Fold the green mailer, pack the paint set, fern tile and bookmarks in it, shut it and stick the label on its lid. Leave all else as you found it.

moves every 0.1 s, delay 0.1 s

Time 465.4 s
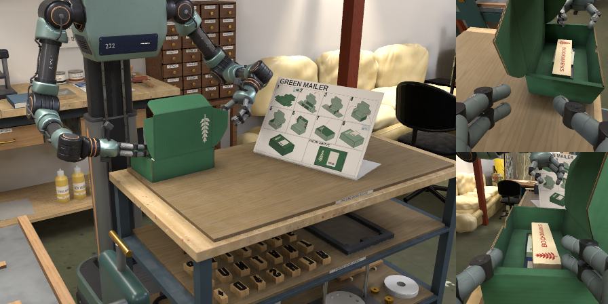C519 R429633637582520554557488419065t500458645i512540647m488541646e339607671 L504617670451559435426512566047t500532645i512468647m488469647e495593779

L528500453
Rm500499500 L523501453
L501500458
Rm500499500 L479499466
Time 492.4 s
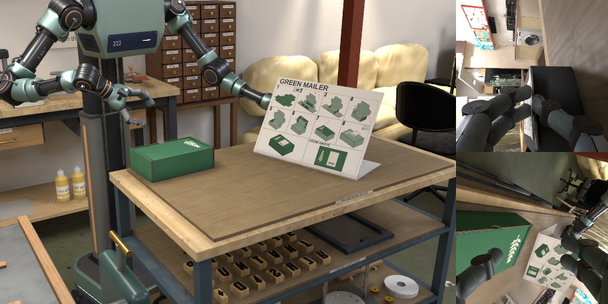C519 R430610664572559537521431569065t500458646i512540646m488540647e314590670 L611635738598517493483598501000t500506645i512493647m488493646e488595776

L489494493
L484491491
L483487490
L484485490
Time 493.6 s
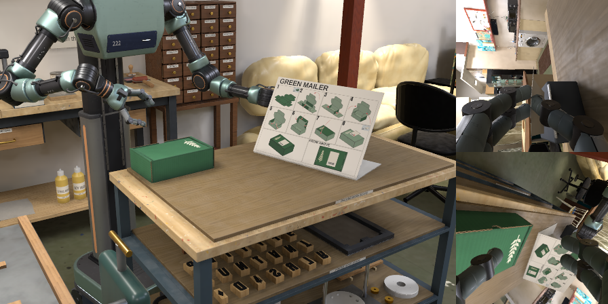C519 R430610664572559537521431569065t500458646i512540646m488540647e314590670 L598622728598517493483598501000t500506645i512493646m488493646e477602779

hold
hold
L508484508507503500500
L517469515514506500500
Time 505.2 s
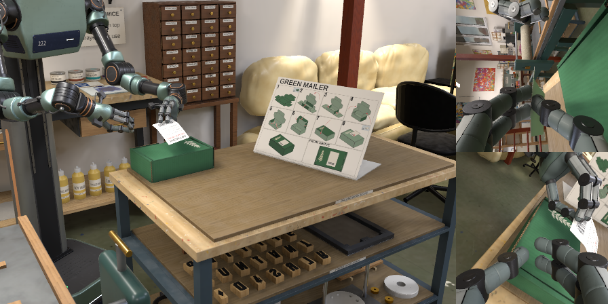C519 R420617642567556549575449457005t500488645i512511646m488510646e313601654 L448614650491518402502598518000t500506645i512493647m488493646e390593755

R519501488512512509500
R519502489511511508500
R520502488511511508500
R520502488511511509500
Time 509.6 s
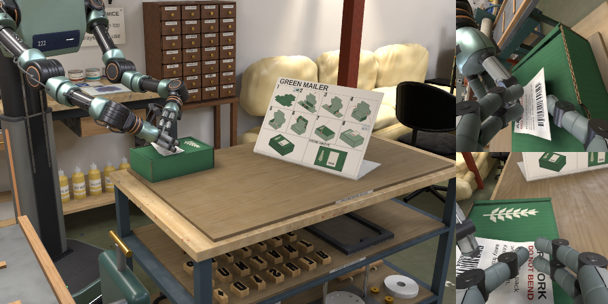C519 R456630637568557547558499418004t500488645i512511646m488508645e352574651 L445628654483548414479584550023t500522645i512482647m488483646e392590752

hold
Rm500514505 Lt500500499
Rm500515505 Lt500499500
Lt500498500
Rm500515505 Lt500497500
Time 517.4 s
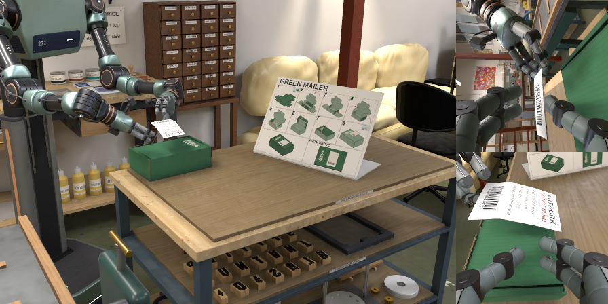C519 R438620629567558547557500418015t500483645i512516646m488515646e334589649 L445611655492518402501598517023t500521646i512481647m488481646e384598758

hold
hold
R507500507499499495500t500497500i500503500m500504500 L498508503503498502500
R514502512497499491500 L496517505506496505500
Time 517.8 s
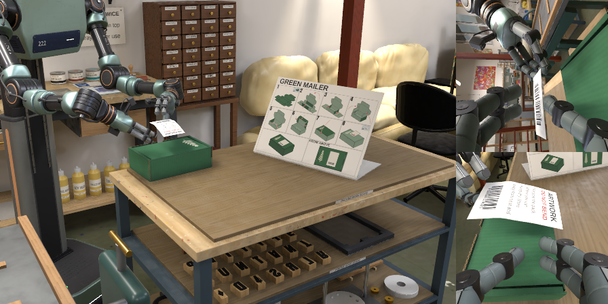C519 R438620629567558547557500418015t500483645i512516646m488515646e334589649 L445611655492518402501598518022t500520646i512481647m488481646e384598758

R517504516496499489500 L496523506509497507500
R516503515495500489500 L498521504510498507500
R517503515496500489500 L499520502512499509500
R517504515496500490500 L499517501514500510500
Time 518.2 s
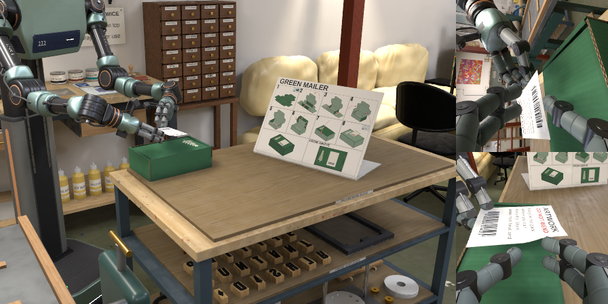C519 R445622634574550545558488419021t500480645i512519646m488519646e335591653 L444620657494528404492596529022t500520646i512481647m488481646e382598758

R515508515497499493500 L500514500515500511500t500501500
R511512515498499495500 L500512500514500511500
R507515511 L499506501509500507500
R503518507
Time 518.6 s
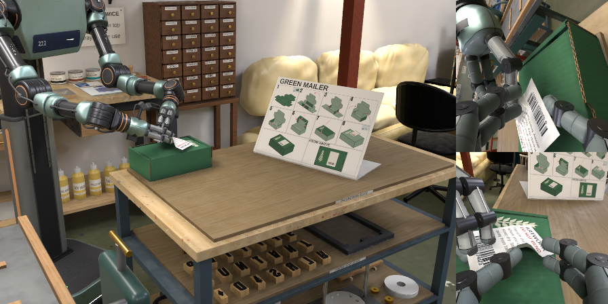C519 R451625640579543544557478421022t500480645i512519646m488519646e338591657 L444627656488545411478586546022t500520646i512481647m488481646e386595755

R501515503
R499512502 L499499501
R499508501
R498508501 Lt500499500
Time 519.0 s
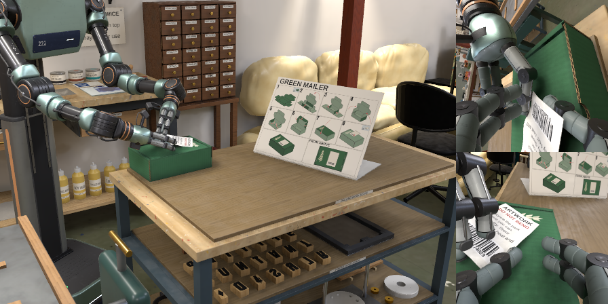C519 R453632642579543544557478421022t500480645i512519646m488519646e340590658 L444628657487548413476584549023t500521646i512481647m488481646e387594755

R498509501m500500501
hold
hold
hold
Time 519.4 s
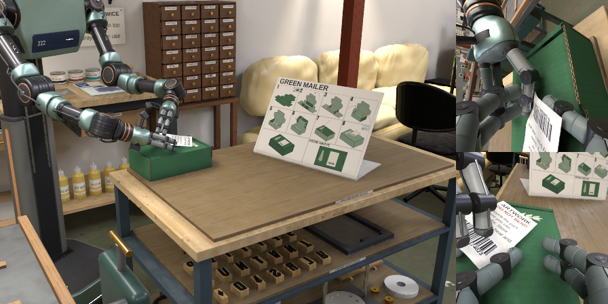C519 R453632642580542544556476421022t500480645i512519646m488519646e341589657 L444627657487547413476584549022t500520646i512481647m488481646e387594755

hold
Rm500500502
L501500499
hold
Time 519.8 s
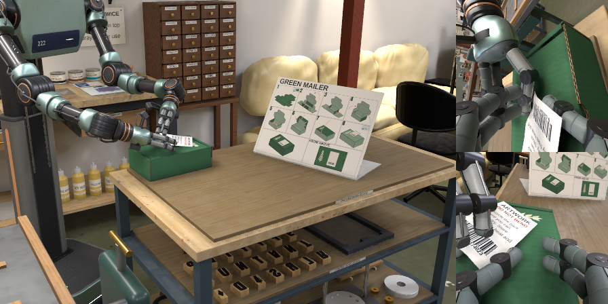C519 R453632642580541544556476421021t500480645i512519646m488519646e341589657 L444628657487547413476584549022t500520646i512481647m488481646e387594755

hold
Lt500501500
hold
Rt500504500i500497500m500496501
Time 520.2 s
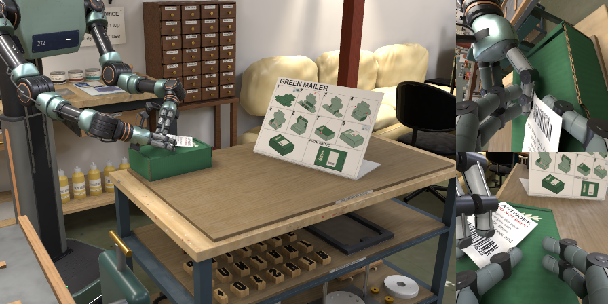C519 R453632642580541544556476421021t500480645i512519646m488518646e341589657 L444628656487547413476584549022t500520646i512481647m488481646e388594754

R498506502t500505500i500496500m500495500
R497502501t500505500i500496500
R490495495502500503500t500505500i500496500m500494500
R482487488502500505500i500496500
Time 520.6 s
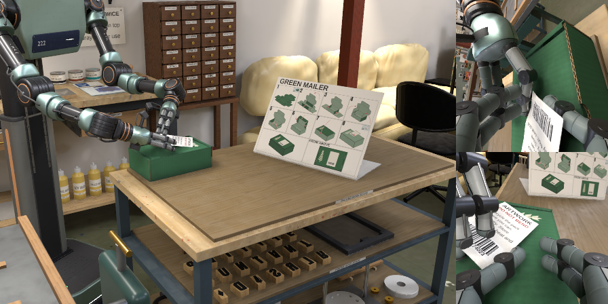C519 R453632641580542544556476421015t500485645i512515646m488517647e340590658 L444628656487547413476584549023t500521646i512481647m488481646e388594754

R478480483503501509500t500507497i500495498m500493497 Lt500499499
R478476483505501513500t500516493i500488496m500488495 L497497501
R479477485506501515500t500499501i500499501m500499500 L498494502498503499500
R482478485506501515500t500500501i500499500m500499500 L499491502495505498500
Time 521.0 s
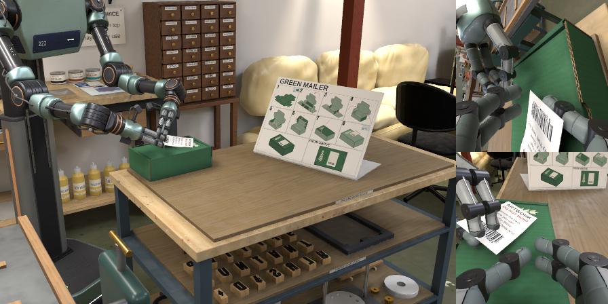C519 R445626635574549545557487419000t500494643i512509645m488508645e335591654 L444628656487547413476584549022t500520645i512481647m488481646e387594755

R489486490504501511500t500492503i500504502m500504502 L500489503493506498500t500500501
L498489502493507498500
L498489503494507497500
L498488503494507497500
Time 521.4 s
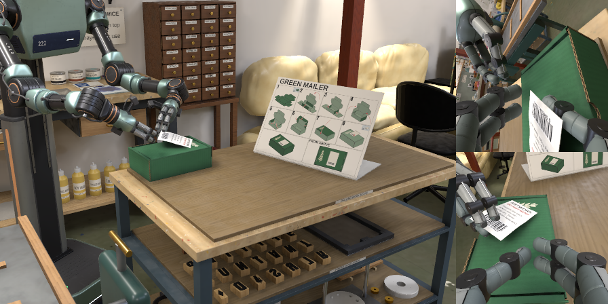C519 R440620630567558547557500418003t500490645i512510646m488509646e336589650 L444624656481541411482588544022t500520645i512481647m488481646e390593755

L498488503493506498500
L498489502494506498500
L498493502496504498500t500501500
hold
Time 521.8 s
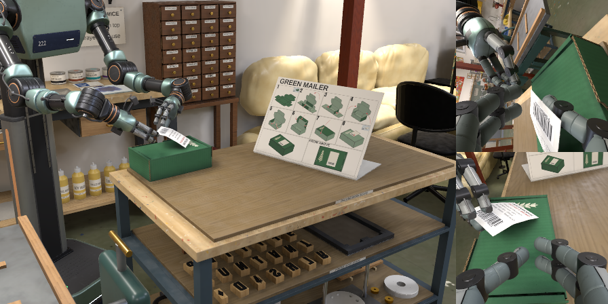C519 R440620631567558547557500418005t500488645i512511646m488510646e336589650 L443619657474534409489592537022t500520646i512481647m488481646e393592756

hold
hold
hold
hold
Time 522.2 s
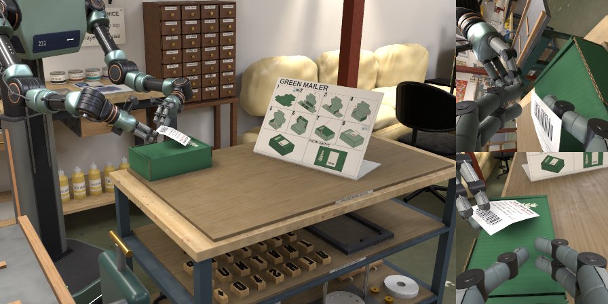C519 R440620631567557547557500418005t500488645i512511646m488510646e336589650 L443619657473533409491593536023t500521646i512481647m488481646e393592756

R499499502 L498498502
Lt500499500
L498498502
hold
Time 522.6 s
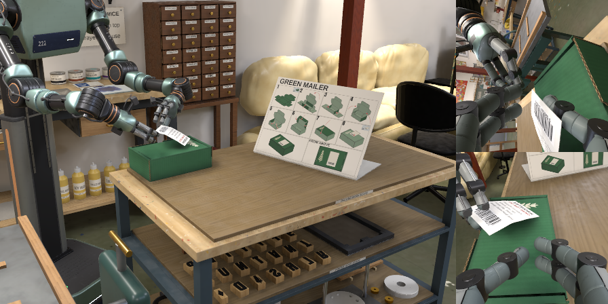C519 R440620631567558547557500418005t500488645i512511646m488510646e336589650 L443618657473533409491593536023t500521646i512481647m488481646e393592756

hold
hold
R499499502 L499499502
R499499503500499500500 L499499503 B501501499
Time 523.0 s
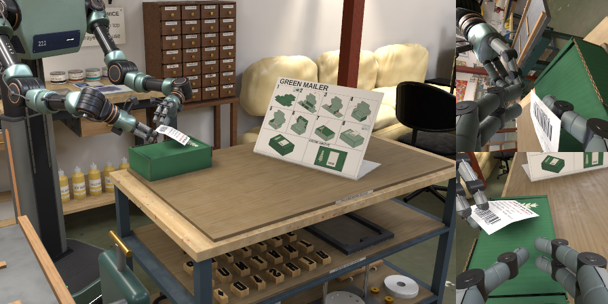C519 R440620631567558547557500418005t500488645i512511646m488510646e336589650 L443618658473533409491593536022t500520646i512481647m488481646e393592756

R498499504 L498499504 B502502497
R499499505500499500500 L498499506500499500500 B504503494
R499499507500498500500 L497499507500498500500 B506504493
R499499508 L497499508500498500500t500501499 B507505491
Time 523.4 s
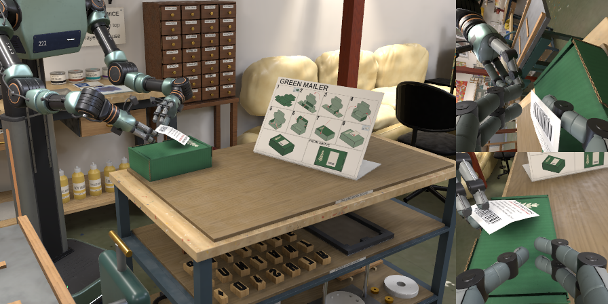C519 R440620631567557547558500418005t500488645i512511646m488510646e336589650 L442618658473533409491593536022t500520646i512481647m488481646e393593757

R498499510500498500500 L496499509500498500500 B508506490
R498499511500498500500 L496499511500498500500 B509506488
R497498512500497500500 L494499513499497500500 B511507487
R497499512500497500500 L494499513499497500500 B512508485
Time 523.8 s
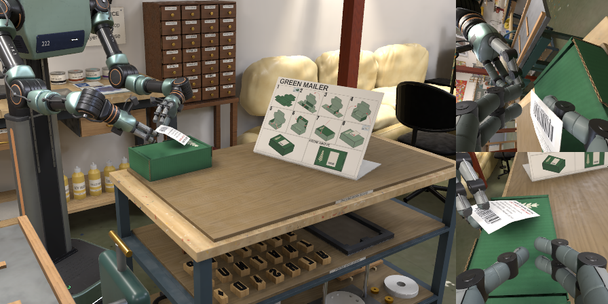C519 R440620631567557547558500418005t500488645i512511646m488510646e337590651 L443618658473533410491593537023t500521645i512481647m488481646e393597758

R498499512500497500500 L495500513500497500500t500500501 B512509485
R498499514500497500500 L495499514500497500500 B512509483
R497499515499496500500 L493499515500497500500t500499501 B513509483
R497499515499496500500 L493498515500497500500 B514509482
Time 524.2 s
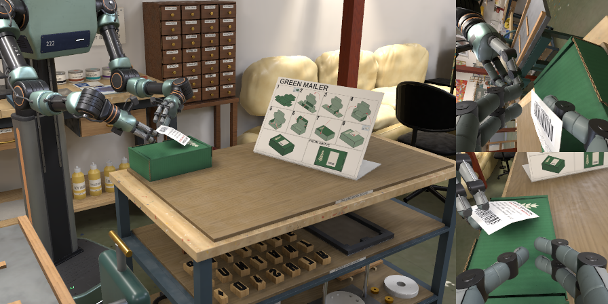C519 R440620631567557547558500418005t500488645i512511646m488510646e338592653 L443619658473533409491593536023t500521645i512481647m488481646e395601759

R497498515500496500500 L493499515500496500500 B514510482
R497499515501497500500 L493499515500496500500 B514510482
R498499515500497500500 L494500516500497500500 B514510482
R497499515500496500500 L494499516499497500500 B514510483
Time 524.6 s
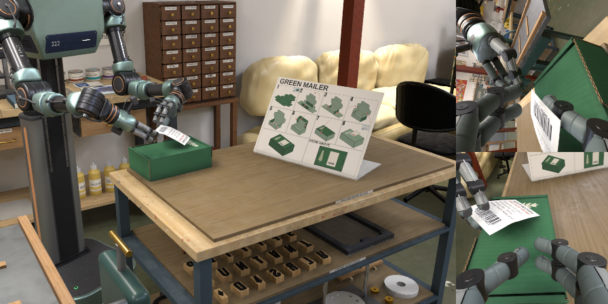C519 R440620631567558547558500418005t500488645i512511646m488510646e340593655 L442618657473533409491593536022t500520646i512481647m488481646e396605761

R497498514500496499500 L493499515499497500500 B513510483
R497499514500497500500 L494499514500497500500 B512509484
R497499513500497500500 L494499513500497500500 B512508484
R497499512500497500500 L494499512500497500500t500500499 B511508485
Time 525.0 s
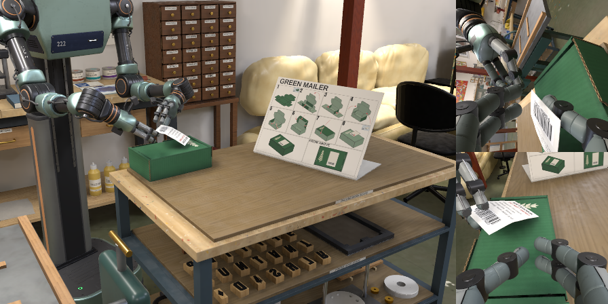C519 R440620631567557547558500418005t500488645i512511646m488510646e342595657 L443618658473533409491593536022t500520646i512481647m488481646e398607763

R498499510500497500500 L495499510500497500500 B510507487
R498499510500497500500 L496499510 B509506488
R498499509 L496499509500498500500 B508505490
R498499507500499500500 L496499508 B507505491
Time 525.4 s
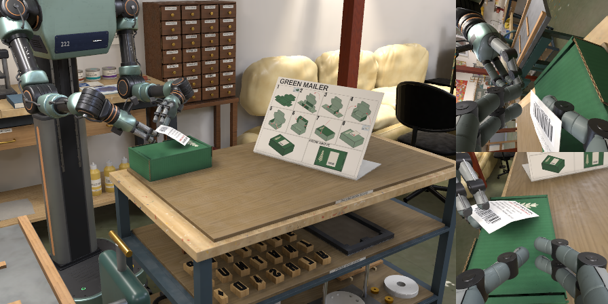C519 R440620631567558547558500418005t500488645i512511646m488510646e344596658 L443618657473533409491593536022t500520645i512481647m488481646e400609764

R498499506500499500500 L496498506500499500500 B506504493
R499499505 L497499505500499500500t500501501 B504503495
R499499503500499500500 B502502497
L499499502
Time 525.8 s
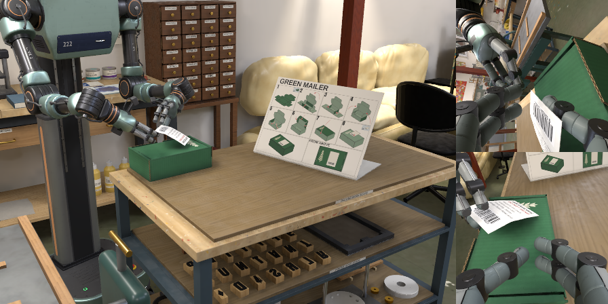C519 R440620630567558547557500418005t500488645i512511646m488510646e345597659 L443618657473533410491593537022t500520645i512481647m488481646e401609765

hold
R499499501 L499499501
hold
Lt500499500
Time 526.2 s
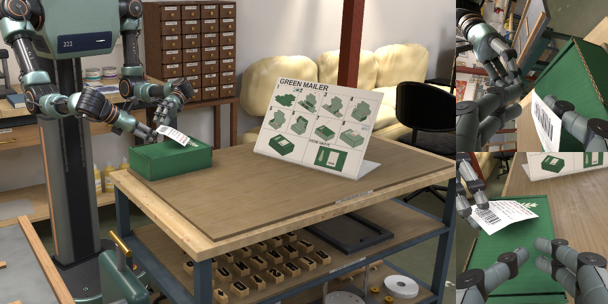C519 R440620631567558547558500418005t500488645i512511646m488510646e345597659 L443618657473533410491593536023t500521646i512481647m488481646e401609765

hold
hold
L500499501500504500500
L500499500500508500500t500500499
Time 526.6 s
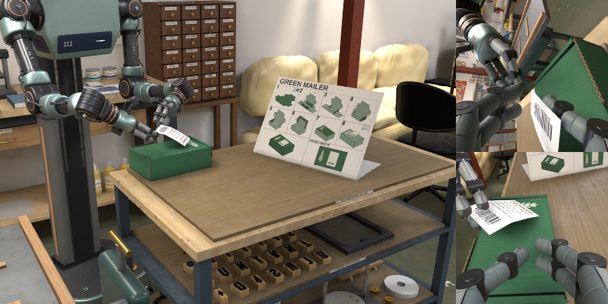C519 R440620630567558547557500418005t500488645i512511646m488510646e345597659 L443618657473533410491593537022t500520646i512481647m488481646e401609765

L502499500500511500500
L502499500500513500500
L502499499500516500500
L502499499500519500500
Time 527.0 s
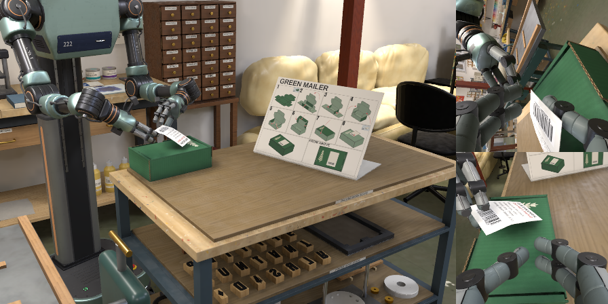C519 R440620631567558547557500418005t500488645i512511646m488510646e345597659 L443618657460533414496593537022t500520645i512481647m488481646e410608762

L502499499500521500500
L502499499500522500500t500500501
L502498498500521500500
L502498498500519500500
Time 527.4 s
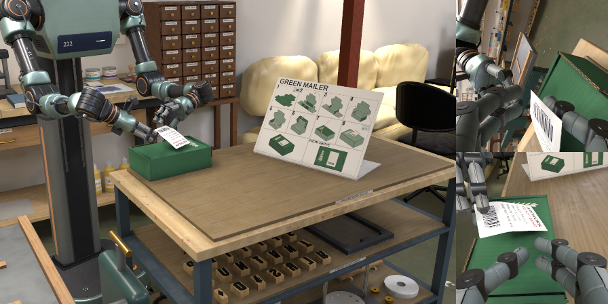C519 R440620631567558547557500418005t500488645i512511646m488510646e345597659 L444618657437533430507593537022t500520645i512481647m488481646e423602753

L501499499500517500500
L501499499500515500500
L500498499500512499500
L500498500500509499500
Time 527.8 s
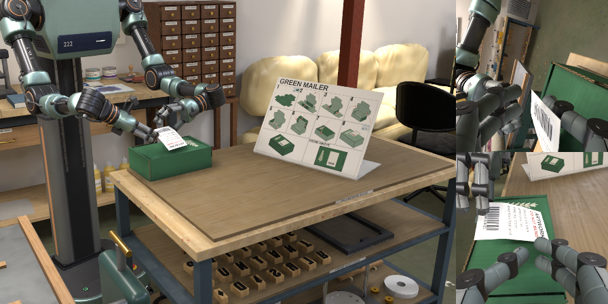C519 R440620631567558547557500418005t500488645i512511646m488510646e345597659 L444618656421532448515593534022t500520646i512481647m488481646e434593743

L499499501500506500500
hold
hold
hold
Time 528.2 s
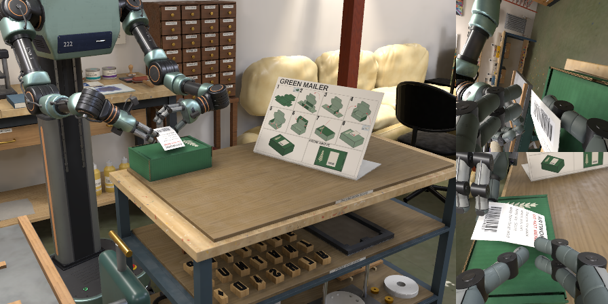C519 R440620630567558547557500418005t500488645i512511646m488510646e345597659 L444618656416532455518593532022t500520646i512481647m488481646e437588738

Lt500500499
R504499504501499499500 L499500501
R512500510502496497500 L498504500501500500500
R518501515503494496500 L498507500502500501500
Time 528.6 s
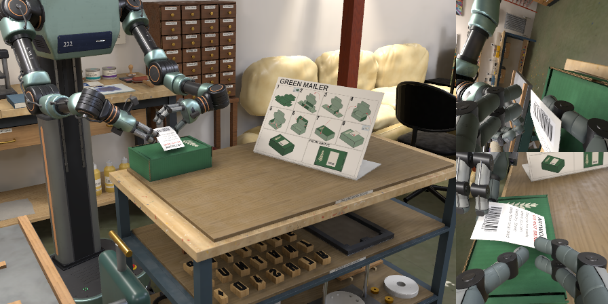C519 R441620631567557548558500418005t500488645i512511646m488510646e345597659 L444618656417532455518593532022t500520645i512481647m488481646e437588738

R521501516503493495500 L498507501502500501500
R520503515503493495500 L498507501502500501500
R518506515503494496500 L498506501503500502500t500500501
R513512511502496497500 L498506502503500502500
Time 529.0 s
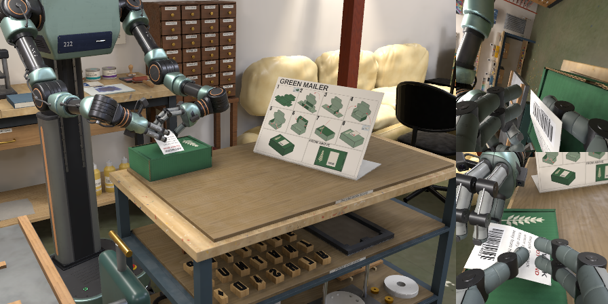C519 R449621637565550557566500424005t500488645i512511646m488510646e353593659 L444622656416532456517592535022t500520645i512481647m488481646e437587737

R507518506501498498500 L498505502503500502500
R501520503 L498504502
R499516501500500500500
R498510501
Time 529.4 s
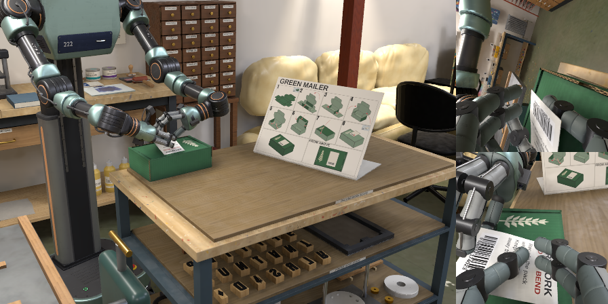C519 R453628640564547560568500427005t500488645i512511646m488510646e356590658 L443624656415531457514591538022t500520646i512481647m488481646e439585736

R498507500
R498507501
R498508501m500502501
Lt500500499
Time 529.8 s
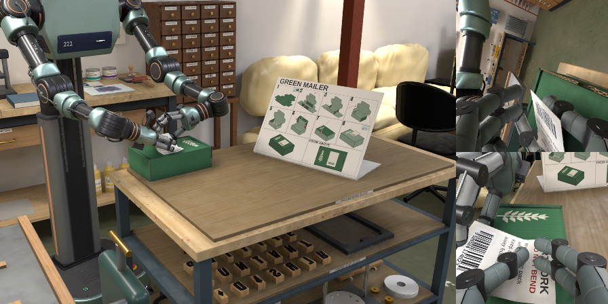C519 R453631640565546560569499427005t500488645i512511646m488509645e357589658 L443624656415531457515591538022t500520646i512481647m488481646e439585736

R497508501m500504502
Rm500504503
Rm500505503
hold
